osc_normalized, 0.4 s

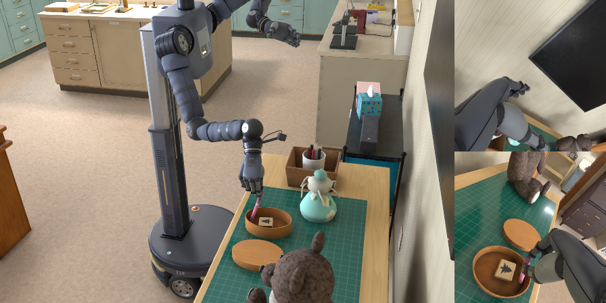R 500 -566 996, 16 1 -99, 4 -100 0, 0, tips 15 37 125, 16 58 126, 6 44 66, -10 41 59, -21 40 54. L 473 -62 1388, 28 -95 -13, -95 -30 10, 96, tips 15 12 123, 21 -106 124, 4 -106 125, -13 -107 122, -28 -104 102. Camera 810 -1808 1909, -28 82 -50, 95 30 -4

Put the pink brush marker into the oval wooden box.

[0.172, 0.002, -0.147, 0.000, 0.000, 0.000, 1.00, 0.000, 0.000, 0.000, 0.000, 0.000, 0.000, 0.000, 0.000, 0.000, 0.000, 0.000, 0.000, 0.000, 0.000, 0.000, 0.000, 0.000, 0.000, 0.000, 0.000, 0.000, -1.00, 0.000, 0.000, 0.000, 0.000, 0.000, 0.000, 0.000, 0.000, 0.000, 0.000, 0.000, 0.000, 0.000, 0.000, 0.000]
